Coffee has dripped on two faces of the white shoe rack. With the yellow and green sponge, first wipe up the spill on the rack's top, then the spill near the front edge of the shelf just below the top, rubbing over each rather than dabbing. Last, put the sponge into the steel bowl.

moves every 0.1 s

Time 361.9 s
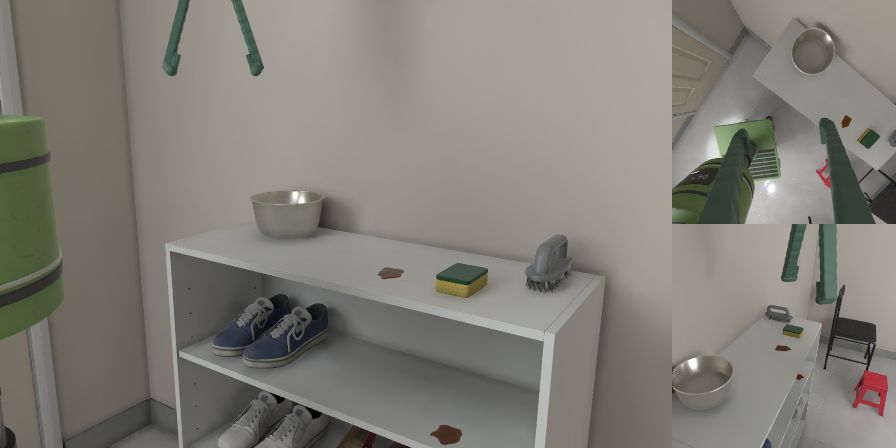C513 R440494548500600500599500516140e385369480

hold
R500502500
R500509500e500509500
R500517500e500518500
R500523500e500522500
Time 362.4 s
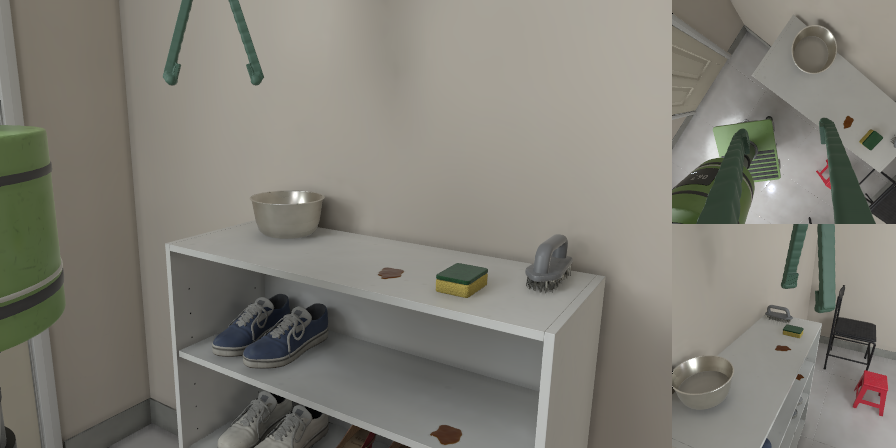C513 R440499548500600500599500516140e385373481

R500526501e501522502
R500524500e501521501
R500520500e500520500
R500518500e500520499
R500517500e499520499
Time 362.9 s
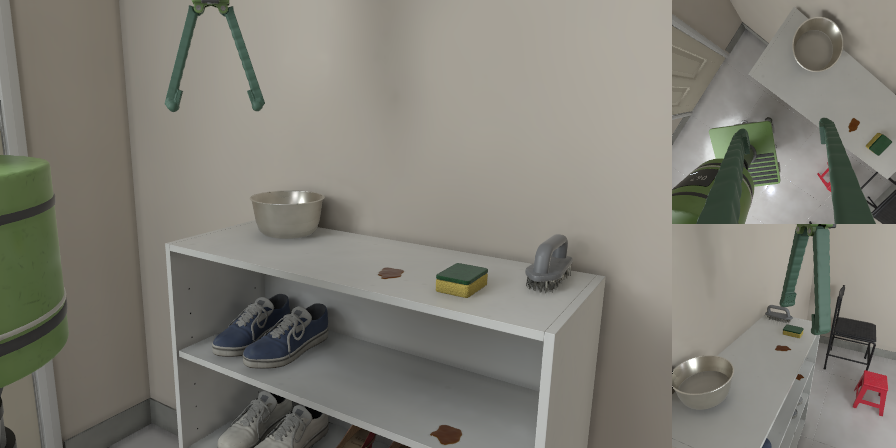C513 R440510548500600500599500516140e385385481

R500512500e498517498
R500505500
hold
hold
hold
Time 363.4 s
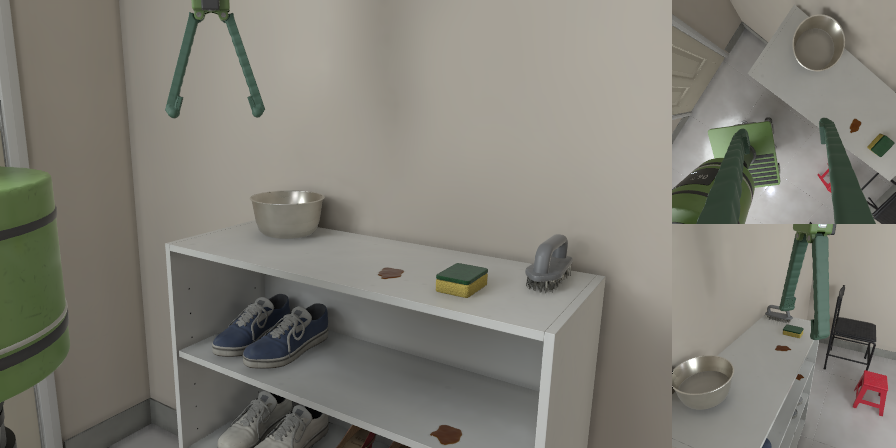C513 R440513548500600500599500516140e385389480

hold
R508503496501502498500
R518507491502505496495
R529512485504508495500
R537515481505510493491
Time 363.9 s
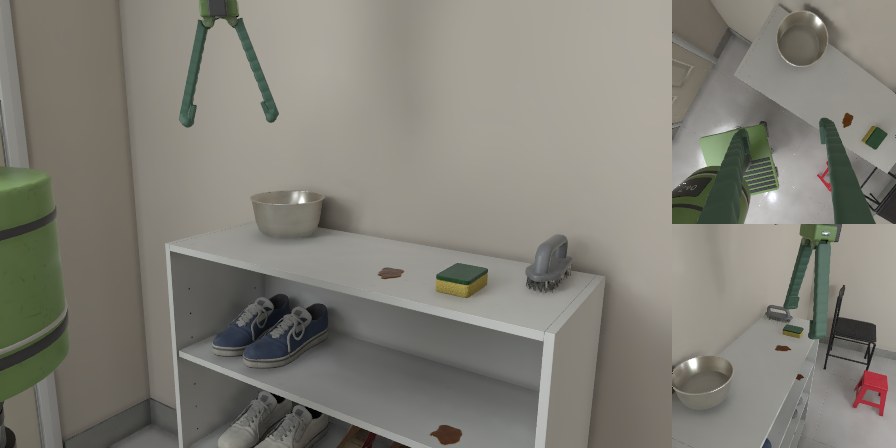C513 R449517543506600504600494507140e386389479

R541516479504510491500
R542517479504510489489
R543518479504510489500
R544517478503510489496
R544517478503510489500
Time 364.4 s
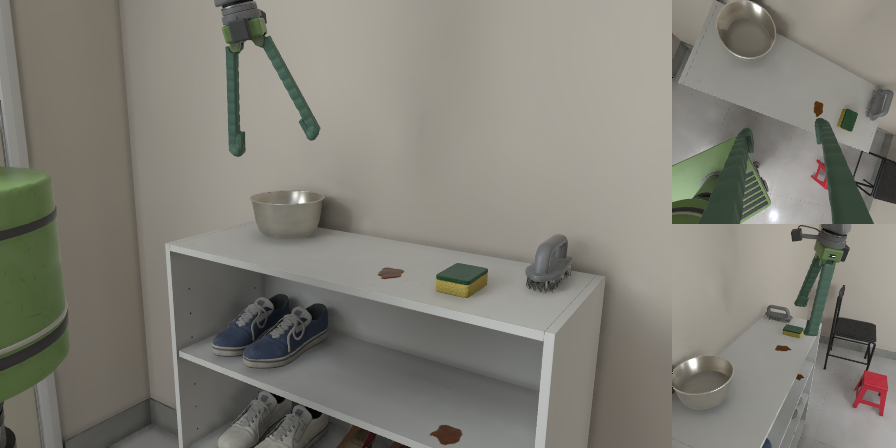C513 R471526532523597508597478489124e391389475

R544517479504510488496
R543517478504509489500
R544517478504509489496
R544518479506509490500
R543516480507508491496
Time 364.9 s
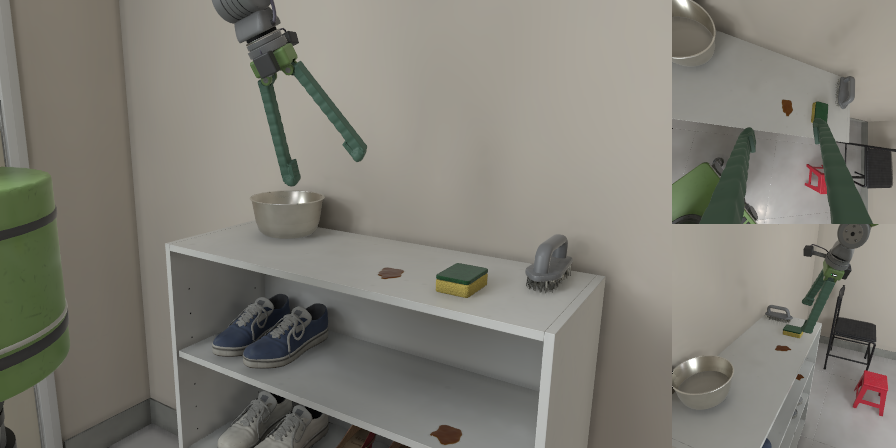C513 R497537520544589512587462468115e402393475

R541515479508507493500
R539515481509507495496
R533512484509506497500
R527508487508504498500
R524505489507504498500
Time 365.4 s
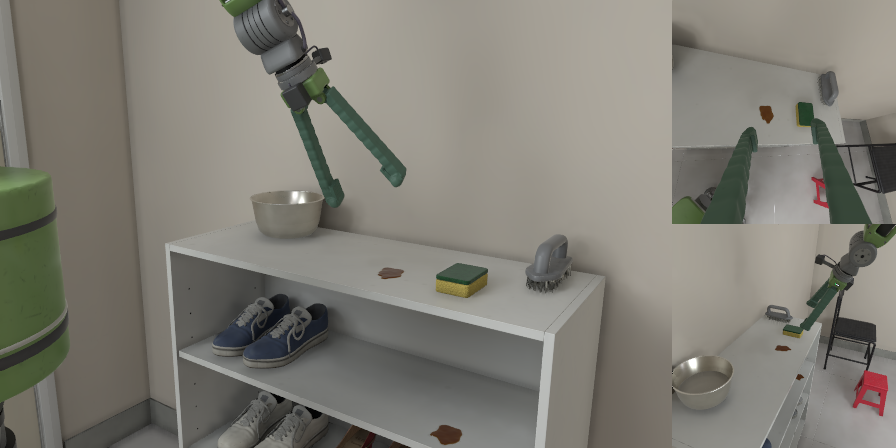C513 R514544511551584521580463453109e415400471

R524505489506503499496
R525506490508503501500
R524507489512503504500
R526508489513502505497
R528514488513502506500
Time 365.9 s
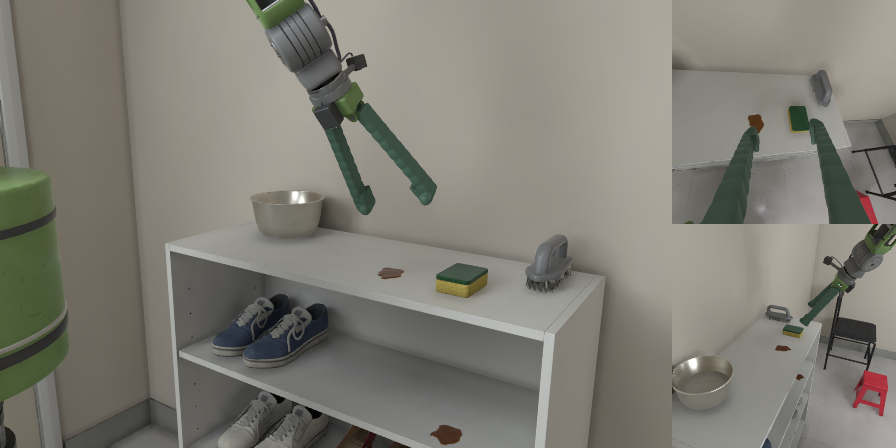C513 R526548506550581532578474444103e426406465

R531519489511502505496
R535523493509501504500
R538527496509500504495
R538530500509499504500
R533528503508498504497
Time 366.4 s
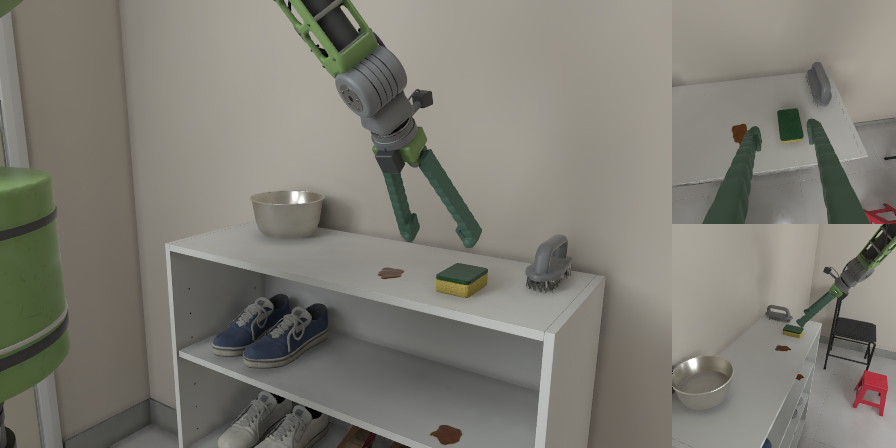C513 R546563502540579547580495440093e445426457

R524522504506498503500
R516514503504499501500
R508506501
R502501500501500499500
hold
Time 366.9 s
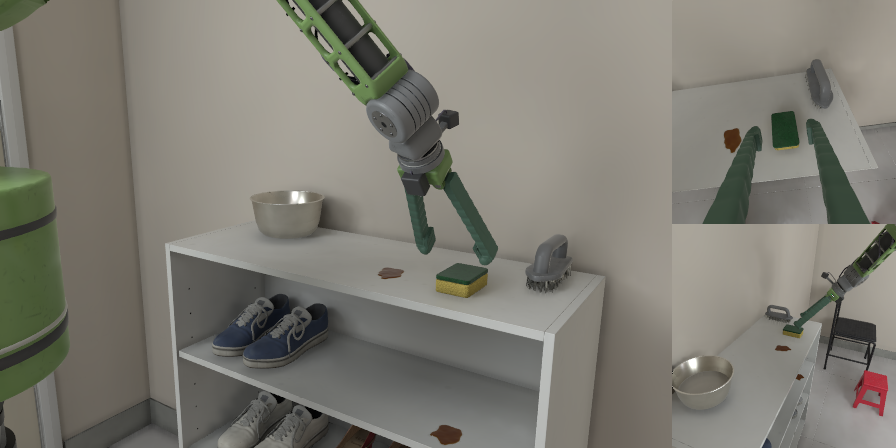C513 R552569503537577552581500442092e452438455

hold
R504507506500500499496
R508516511500500500490
R511523514
R512525515500500499485
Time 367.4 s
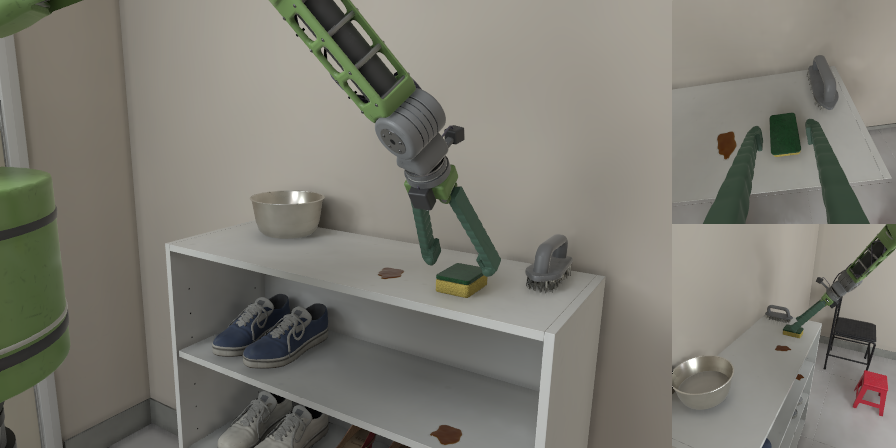C513 R556576508537577552582501442085e455445457

R509523511
R505519506
R502510502
hold
hold
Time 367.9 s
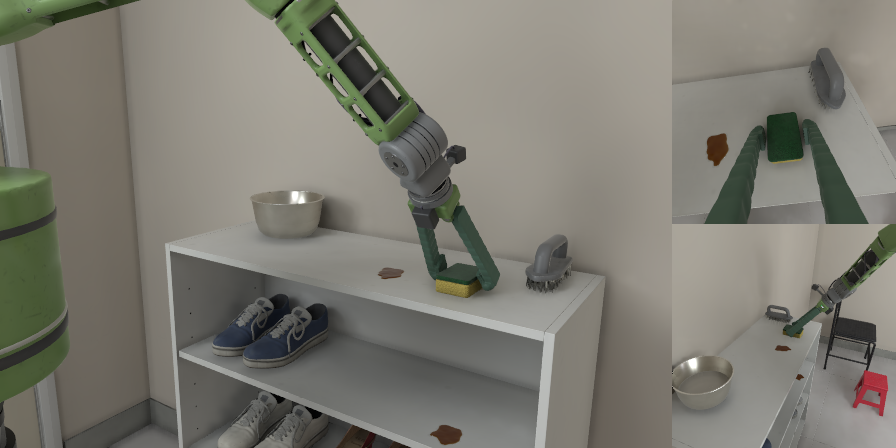C513 R558583510538577552581500442077e457453459

R500500500500500500462
hold
hold
hold
hold
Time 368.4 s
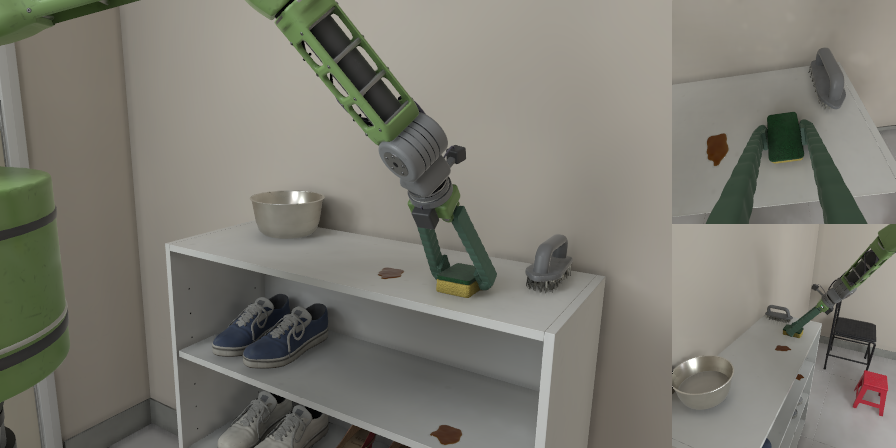C513 R558583510537577552582500442061e457453459

hold
hold
hold
hold
hold
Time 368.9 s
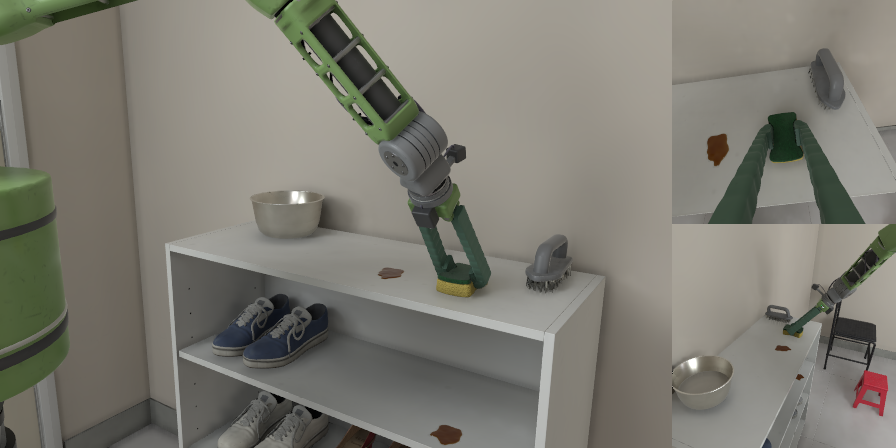C513 R558583510538576552582500442042e457453459

hold
hold
R500492500
R498483502
R485483510
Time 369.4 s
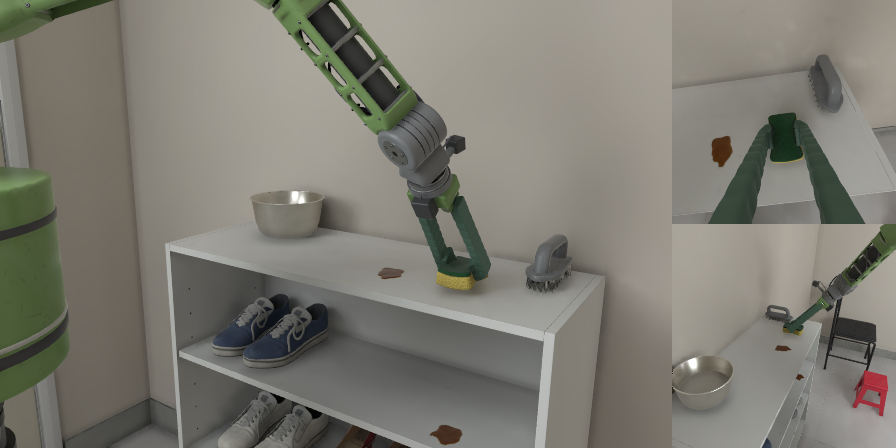C513 R557578511538576552581500442041e456449459

R471490519500500501500
R464496524
R464500523
R471507518
R481513512
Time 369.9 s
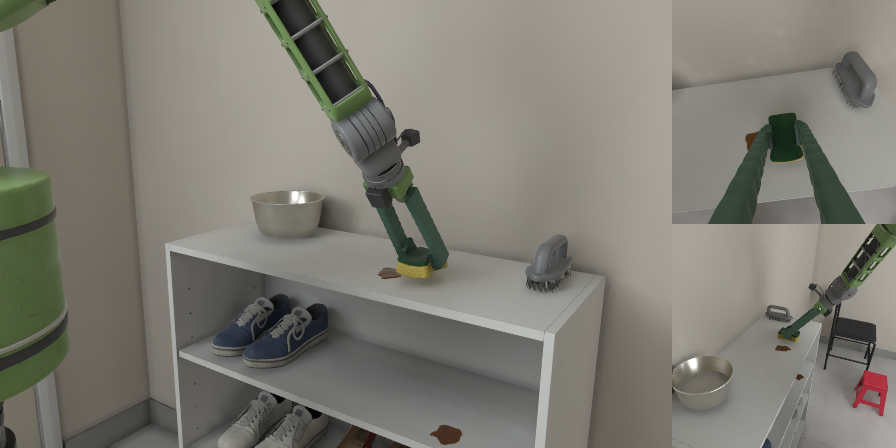C513 R540578522538577552581500442041e450438467

R491518506
R497518502
R500511500
hold
hold
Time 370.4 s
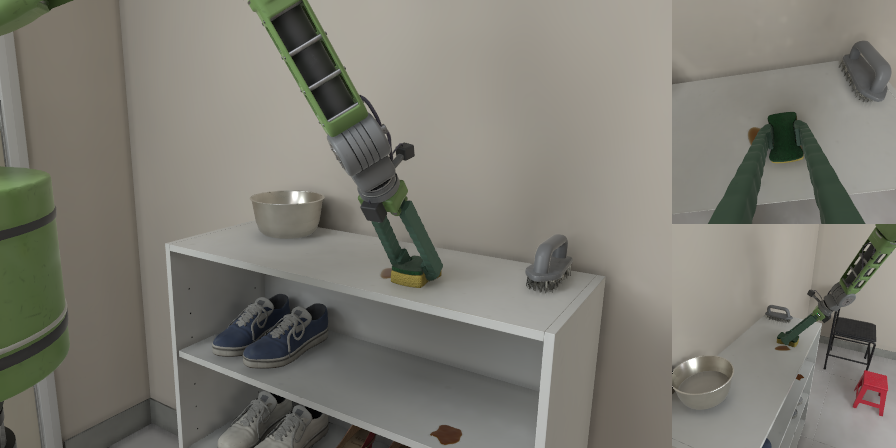C513 R538583523537577552581500442042e452442468

R500503500
R499503501
R495503506
R489503512
R479503519
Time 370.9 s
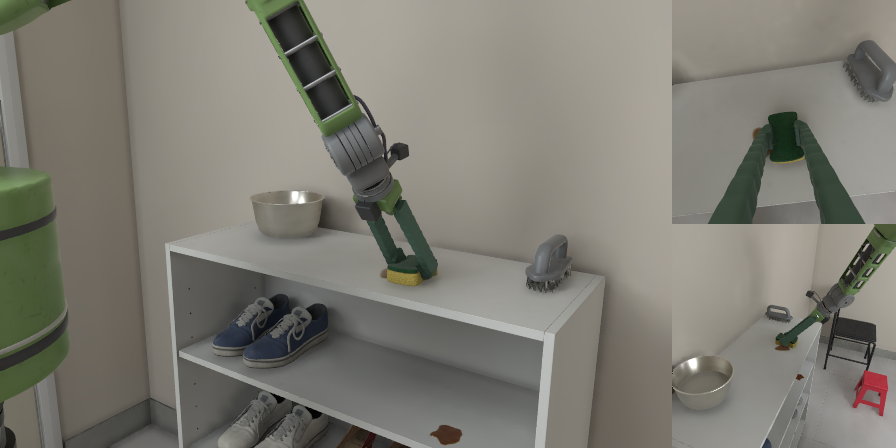C513 R536583525538576552581500442042e451441470

R470502524
R466502525
R466503523
R472502516
R480502509
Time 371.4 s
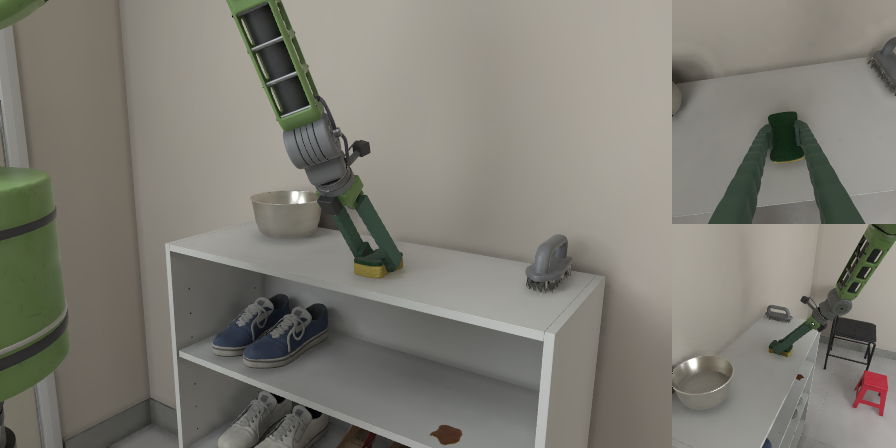C513 R520583537538577552581499442042e446435478

R496503497
R511502487
R526502477
R535502473
R534502477
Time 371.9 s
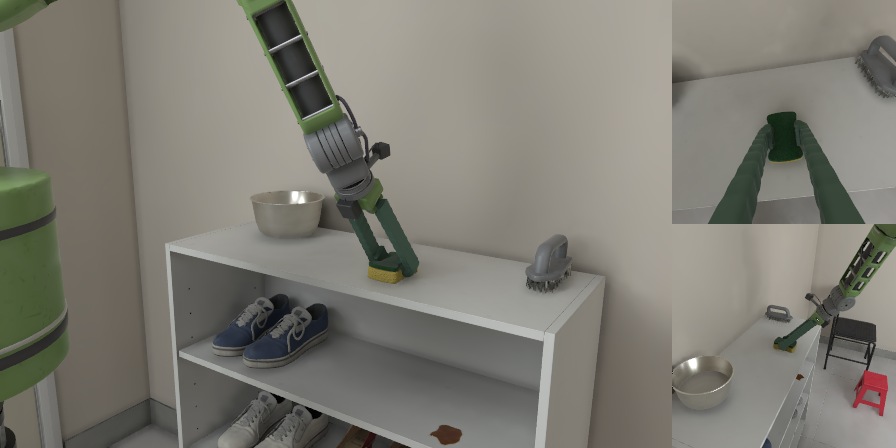C513 R530583528536577553582501442042e449438472

R526502486
R508502500
R491502513
R475502523
R465502527
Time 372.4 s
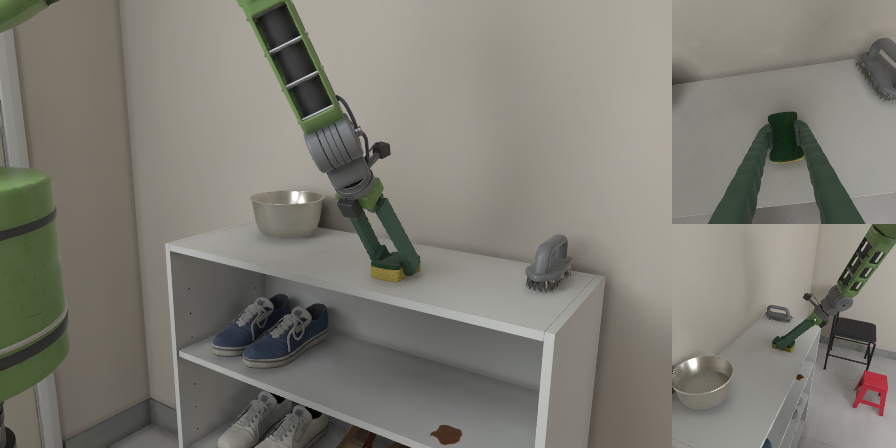C513 R527583532538577552581500442042e449438474

R466502522
R474502513
R489502502
R504502492
R518502483
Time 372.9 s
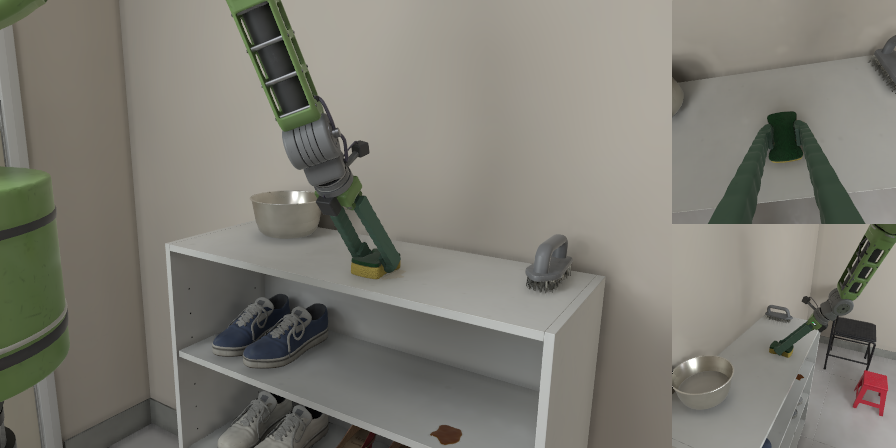C513 R521583535537577552581500442042e446435478

R528502476
R533502475
R534502477
R528502483
R520502490
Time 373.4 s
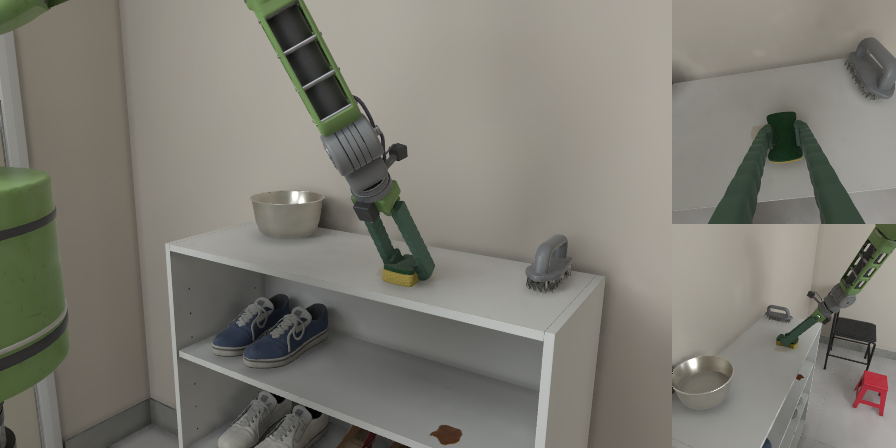C513 R536583524536577553582501442042e451441469

R512502495
R505502498
hold
hold
R499493496
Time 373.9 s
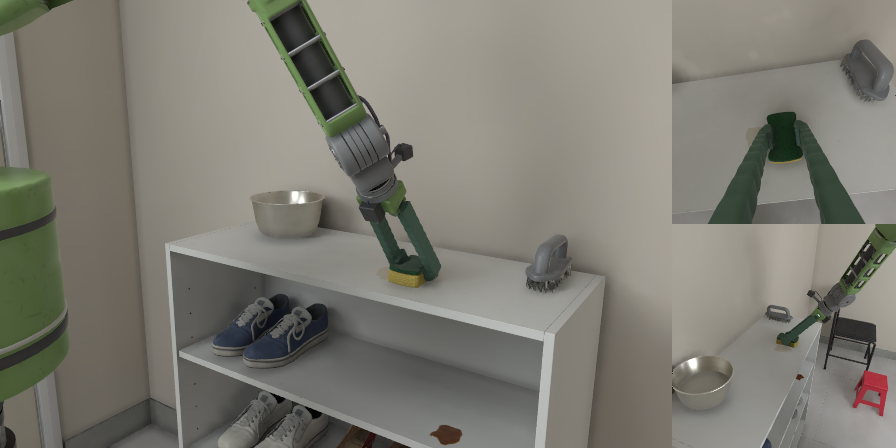C513 R538583524537577553581500442042e452442468

R495485491
R488482479500501500500
R482484468500502500500
R478490460500503500500
R476496456500504501500
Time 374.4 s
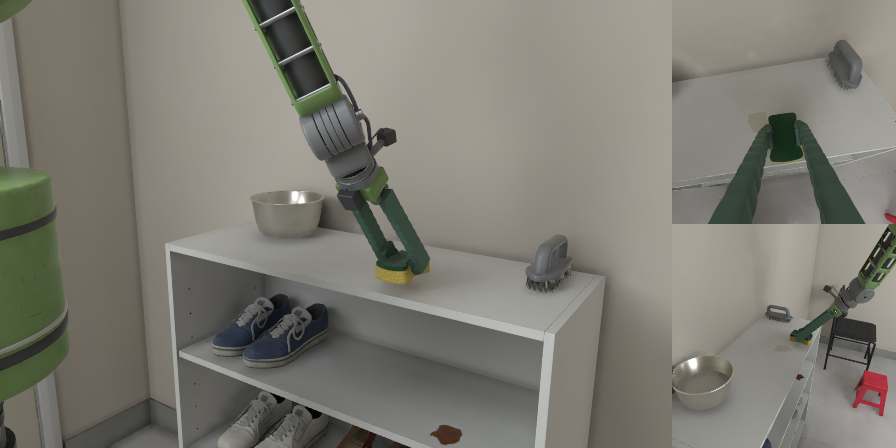C513 R530576510540576551579500439041e447431461

R476499455500504501500
R476500455500503501500
R477506456500504501500
R480514460500505500500
R487529470499504500500
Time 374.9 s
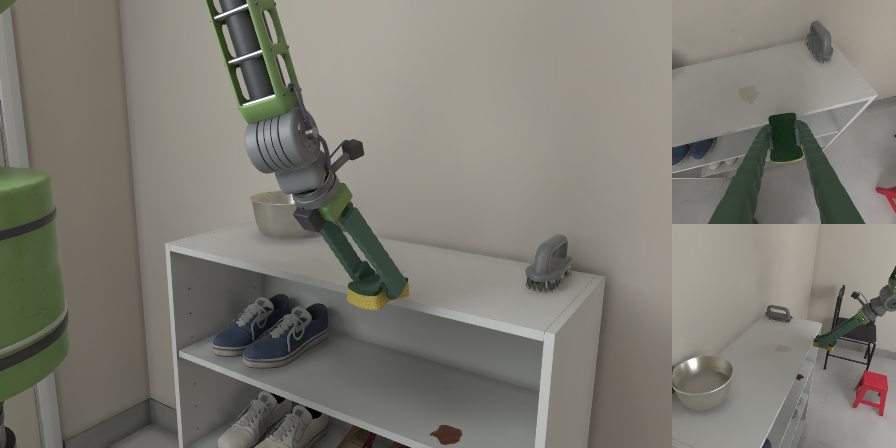C513 R517580484544576548573500432041e445426447

R495542481499504501500
R501549491499503501500
R506550497499503500500
R510549504500504500500
R513548510500504500500
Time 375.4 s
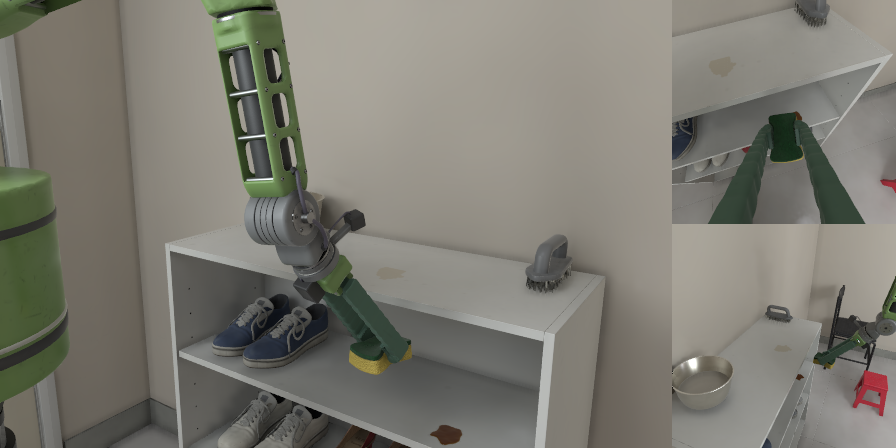C513 R519607482546577545569501428041e456447445

R516545515499504499500
R519542520499503499500
R521539524499503500500
R523537526
R523536527500502499500
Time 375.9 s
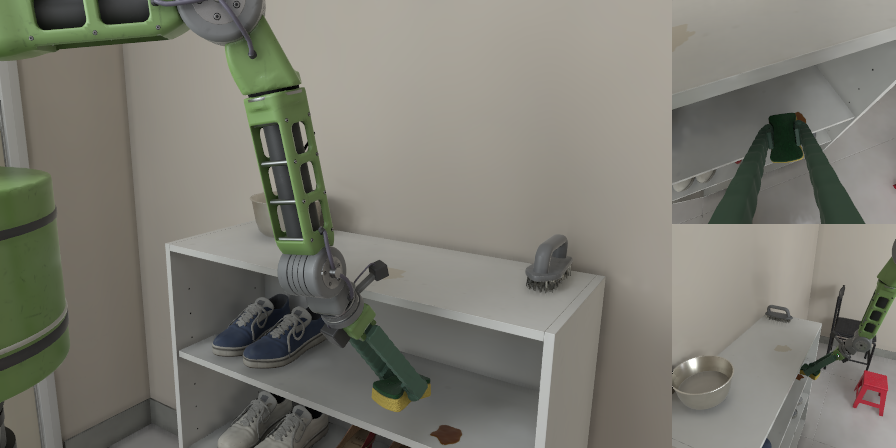C513 R530629494548577543566501425041e462471455

R522536526500503499500
R520532523
R517527519500502499500
R512523514500502499500
R508521510
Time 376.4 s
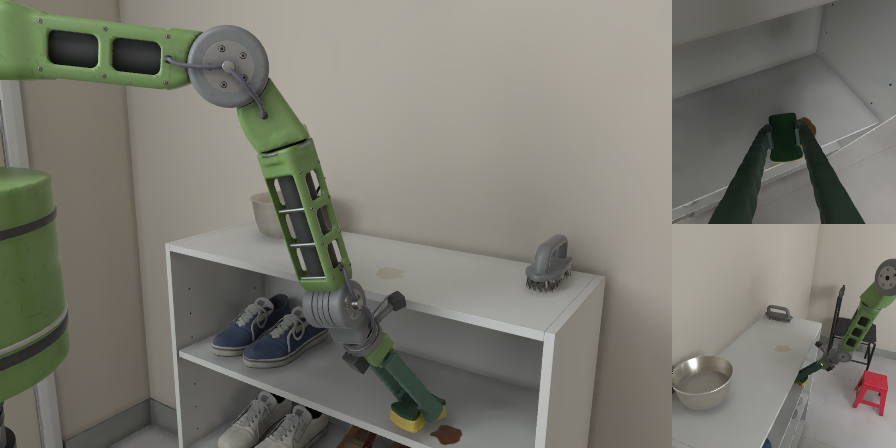C513 R539646504549577541564500423041e462492464

R505519507
R505517504
R509510499
R514504494
R523503487
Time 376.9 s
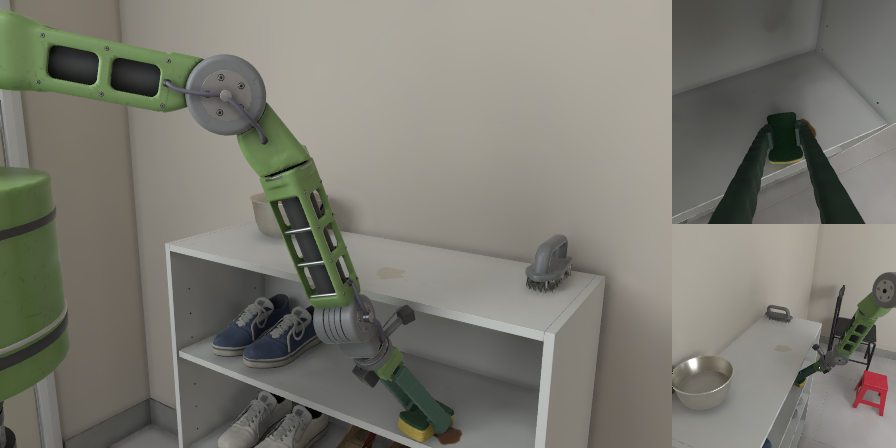C513 R544651504550577541564500423042e460501464

R531502481
R534502476
R532501475
R524502478
R515502484
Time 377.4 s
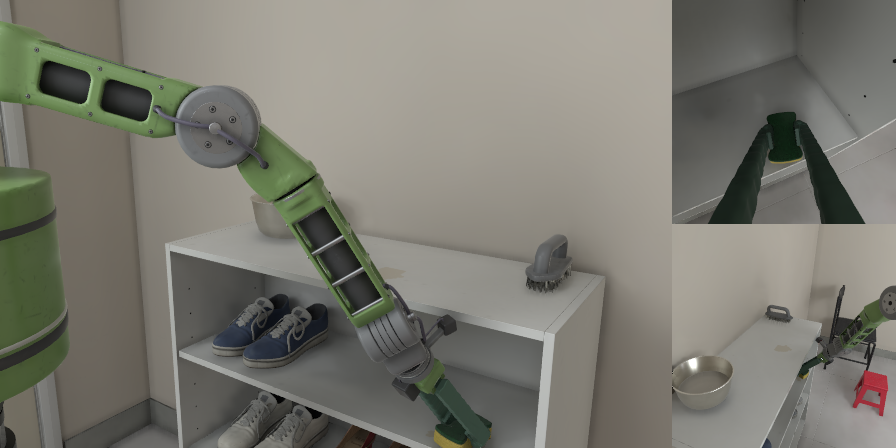C513 R559651493549577541564501423042e459511455

R499501495
R484502506
R470502517
R463502525
R468502524
